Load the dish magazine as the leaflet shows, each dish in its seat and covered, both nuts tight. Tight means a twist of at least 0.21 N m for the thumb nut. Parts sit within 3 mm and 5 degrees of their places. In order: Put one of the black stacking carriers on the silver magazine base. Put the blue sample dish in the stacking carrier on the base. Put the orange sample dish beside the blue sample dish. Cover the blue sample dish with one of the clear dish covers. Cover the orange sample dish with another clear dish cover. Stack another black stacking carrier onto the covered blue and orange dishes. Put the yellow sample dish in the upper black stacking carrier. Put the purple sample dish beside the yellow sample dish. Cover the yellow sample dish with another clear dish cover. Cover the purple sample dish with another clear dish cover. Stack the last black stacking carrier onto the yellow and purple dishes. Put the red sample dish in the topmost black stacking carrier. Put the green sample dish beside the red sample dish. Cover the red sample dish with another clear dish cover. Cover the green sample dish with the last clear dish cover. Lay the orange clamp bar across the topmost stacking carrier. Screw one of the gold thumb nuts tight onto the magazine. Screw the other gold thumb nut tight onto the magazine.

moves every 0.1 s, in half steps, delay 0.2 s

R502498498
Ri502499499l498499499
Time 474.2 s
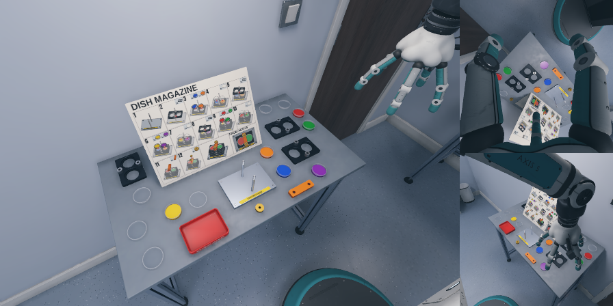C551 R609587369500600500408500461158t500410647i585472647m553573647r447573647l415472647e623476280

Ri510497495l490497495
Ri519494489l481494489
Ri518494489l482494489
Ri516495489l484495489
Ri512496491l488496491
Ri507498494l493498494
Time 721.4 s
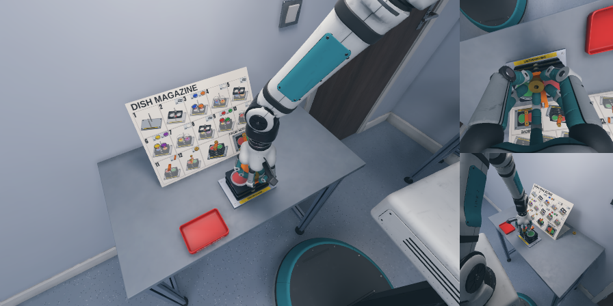C551 R520644341500600500417500555033t500476647i523492647m515520647r486519647l477492646e572497317

R502496500500398502500
R502498500502400500500
R502500498502400500500
R502498498500398500500
R504498500500398500500
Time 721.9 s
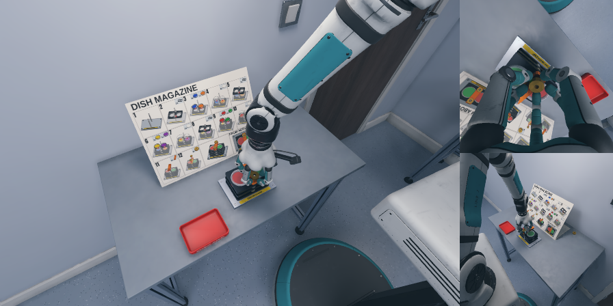C551 R520644341500600500407500463033t500476647i523492647m515520647r486519647l477492646e572496317

R504498500500400500500
R504498500500400500500
R502498500500400500500
R502498498500398500500
R502498498500398502500
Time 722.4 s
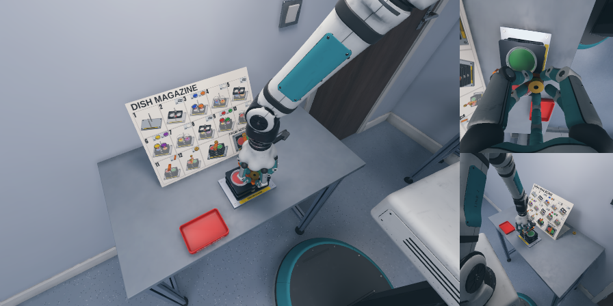C551 R521644341500600500478500402033t500476647i523492647m515520647r486519647l477492646e572496317

R502496500500400502500
R504496500502400500500
R504498500502412500500
R502498498500450500500
hold
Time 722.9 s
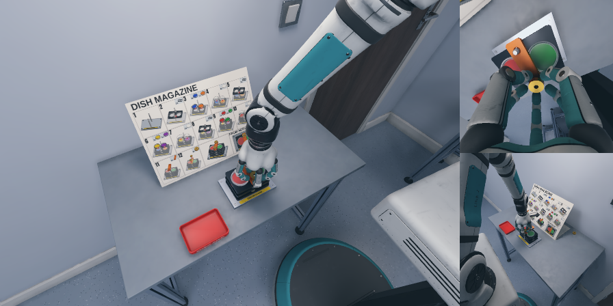C551 R521644341500600500567500426033t500476647i523492647m515520647r486519647l477492646e572496317

hold
Rt500501500i499500500m499499500r500499500
R504498500500504500500t500505500i496501500m497496500r502497500l503501500
R504498500500506500500t500505500i495502500r503496500l504501500
R502498500500514502500t500506500i495502500m497496500r503496500l504501500
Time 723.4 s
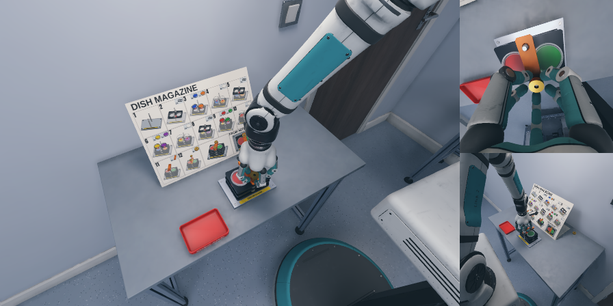C551 R520644341500600500576500435032t500476647i523492647m514519647r486519647l477492646e572496317

R502498500500548502500t500500499i495502500m496495500r503496500l504501500
R504498498500584500500i499500499m498497499r500500499l504502500
R502500498500598500500t500503499i498501499m498498499r501497499l501500500
R502500500500600500500t500508498i493504496m495495496r504493496l506502497
R502498500500602500500t500511496i486505493m491490493r508488494l512503493
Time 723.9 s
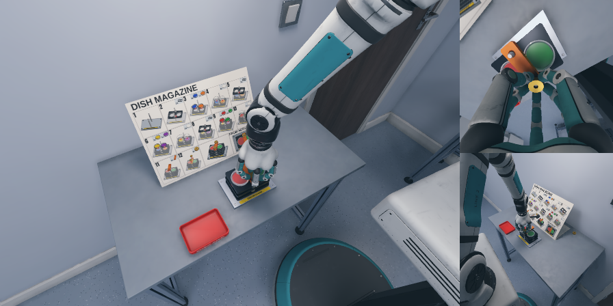C551 R521644341500600500539500408024t500479647i519493647m512515647r488517647l480494647e572496317

R502498500500602500500t500512494i483506491m489486490r510486491l516504491
R502498498500602500500
R502498498500602500500r510487491l515503492
R502498500500600502500m489488491
R502498500500600502500
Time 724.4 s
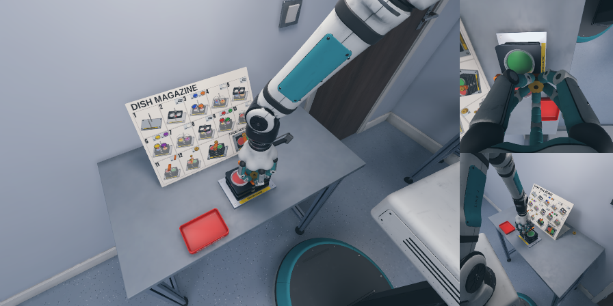C551 R520644341500600500446500416021t500482647i518494647m511514647r489515646l481495646e572496317

R502498500500602500500
R502498500500602500500
R502498500500602502500
R502498500500600502500
R502498500498600500500
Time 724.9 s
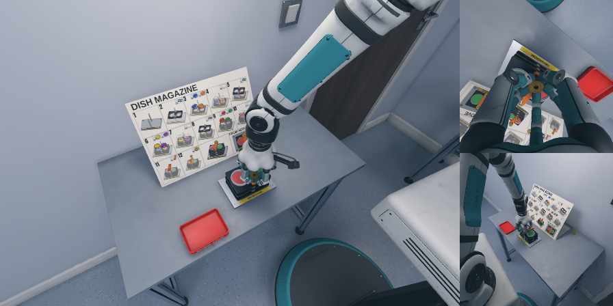C551 R520644341500600500400500496021t500482647i518494647m511514647r489515646l481495646e572497317

R502498500498602500500
R504498500500602500500
R504498500500600500500
R504498500500600502500t500512493r511488491l514502492
R504498500500602500500
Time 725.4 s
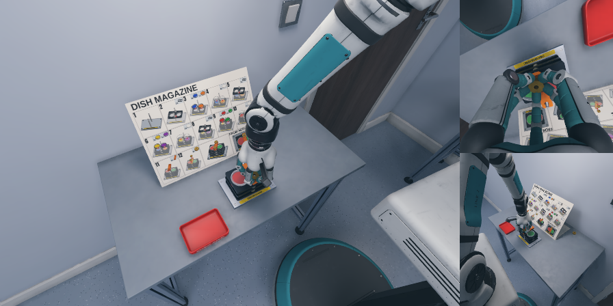C551 R520644341500600500440500580021t500482647i518494647m511514647r489515646l481495646e572497317

R504498500500602500500
R504498500500602500500
R504498498500600500500t500512494m489489492l514502493
R504498498500600500500
R504498498500602500500
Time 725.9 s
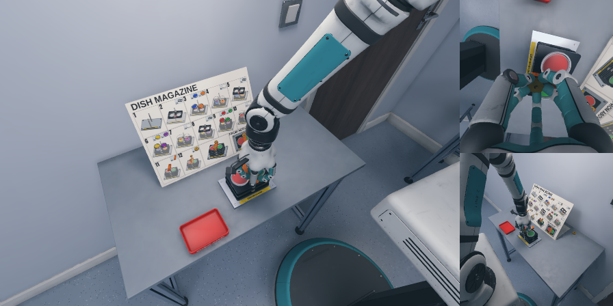C551 R520644341500600500532500595021t500482646i518494647m512514647r490516646l481495646e572497317

R504498498500602500500
R504498498500600500500
R504498498500600500500
R504498498500602500500
R502498498500576500500
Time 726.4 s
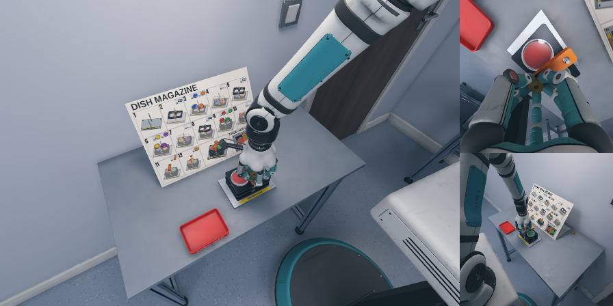C551 R520644341500600500596500528021t500482646i518494647m512514647r490516646l481495646e572496317

R502498498500532500500i484505491m488489491l513501493
R504496498500506500500
hold
Ri485505492m489490492r510488492l512501494
Rt500506497i493502496m494495496r505494496l506501497
